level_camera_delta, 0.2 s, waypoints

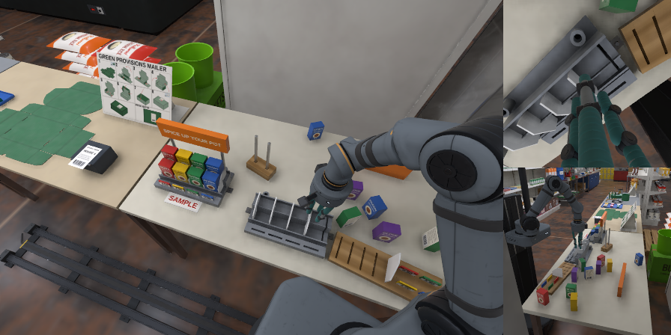R 213 690 320, 0 100 1, 95 1 -32, 28. Base. Camera 816, 0 81 59, 100 0 0

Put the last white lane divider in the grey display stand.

R526500485499502500500
